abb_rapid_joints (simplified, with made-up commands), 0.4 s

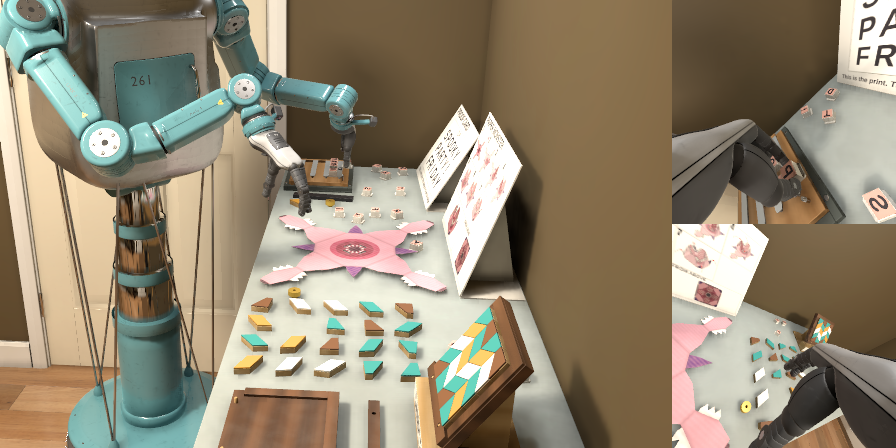R joints 46 -3 -58 91 4 -97 58, 478 51 197, 0 0 -100, 100 0 0, 96, tips 15 -12 123, 21 106 124, 4 106 125. L joints -34 33 34 109 10 -104 112, 116 600 76, 0 0 -100, 67 -74 0, 9, tips 15 -29 124, 16 -63 125, 6 -44 64. Torso joints 407. Base. Camera 1551 -892 733, -65 66 -38, 70 71 3
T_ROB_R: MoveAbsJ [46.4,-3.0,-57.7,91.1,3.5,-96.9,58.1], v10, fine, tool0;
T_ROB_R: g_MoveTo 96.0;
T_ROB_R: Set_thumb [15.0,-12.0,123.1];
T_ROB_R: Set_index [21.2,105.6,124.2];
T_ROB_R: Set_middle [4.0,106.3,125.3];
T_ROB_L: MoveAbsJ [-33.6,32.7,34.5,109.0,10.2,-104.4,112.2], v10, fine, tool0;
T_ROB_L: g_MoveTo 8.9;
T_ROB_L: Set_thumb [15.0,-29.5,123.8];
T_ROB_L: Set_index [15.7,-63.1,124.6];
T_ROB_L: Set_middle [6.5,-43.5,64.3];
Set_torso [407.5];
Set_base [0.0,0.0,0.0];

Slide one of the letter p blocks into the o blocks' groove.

T_ROB_R: MoveAbsJ [46.4,-3.0,-57.7,91.1,3.5,-96.8,58.1], v10, fine, tool0;
T_ROB_L: MoveAbsJ [-34.5,27.5,29.4,114.3,6.2,-106.3,116.7], v150, fine, tool0;
T_ROB_L: g_MoveTo 0.0;
T_ROB_L: Set_thumb [16.1,-42.6,120.0];
T_ROB_L: Set_index [17.6,-50.3,120.7];
T_ROB_L: Set_middle [6.5,-44.5,62.8];
Set_base [0.0,0.1,0.0];
